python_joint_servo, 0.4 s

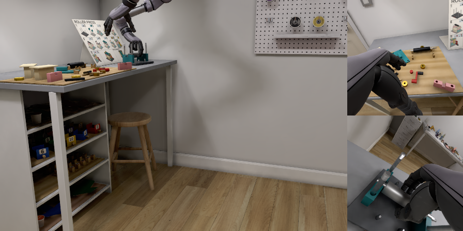R joints -33 16 103 41 -96 -138, 74 -306 858, 2 1 -100, -74 67 0, 41, tips 15 19 124, 23 75 125, 5 75 126, -11 40 65, -27 37 59. L joints -55 14 135 38 -46 -8, 159 199 1003, -11 -40 -91, -98 21 3, 96, tips 15 12 123, 26 -105 124, 5 -106 125, -16 -106 122, -40 -102 103. Torso joints 767. Base. Camera 166 1827 998, -15 -96 -24, -99 15 -1
right.servo_j([-0.576, 0.287, 1.793, 0.713, -1.668, -2.414])
right.gripper.move(0.041)
right.move_thumb(0.015, 0.019, 0.124)
right.move_index(0.023, 0.075, 0.125)
right.move_middle(0.005, 0.075, 0.126)
right.move_ring(-0.011, 0.040, 0.065)
right.move_little(-0.027, 0.037, 0.059)
left.servo_j([-0.959, 0.248, 2.357, 0.663, -0.802, -0.139])
left.gripper.move(0.096)
left.move_thumb(0.015, 0.012, 0.123)
left.move_index(0.026, -0.105, 0.124)
left.move_middle(0.005, -0.106, 0.125)
left.move_ring(-0.016, -0.106, 0.122)
left.move_little(-0.040, -0.102, 0.103)
torso.move(0.767)
base.move(0.000, 0.000, 0.000)

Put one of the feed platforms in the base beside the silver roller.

right.servo_j([-0.596, 0.304, 1.843, 0.730, -1.685, -2.386])
right.gripper.move(0.051)
right.move_thumb(0.015, 0.013, 0.124)
right.move_index(0.024, 0.081, 0.125)
right.move_middle(0.005, 0.081, 0.126)
right.move_ring(-0.011, 0.041, 0.066)
left.servo_j([-0.959, 0.247, 2.357, 0.663, -0.803, -0.140])
